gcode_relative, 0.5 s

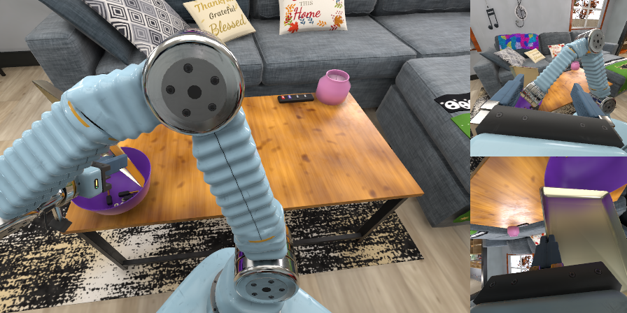R 418 -155 241, 27 -81 -53, 93 36 -7, 3. L 268 102 467, 34 -93 -11, -93 -31 -21, 94. Camera 15 -55 640, 40 -51 -76, -78 -62 0

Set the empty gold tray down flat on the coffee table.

T1 G91 G1 X-11.5 Y-34.4 Z5.5 A10.9 B-0.3 C-4.3 S0.0
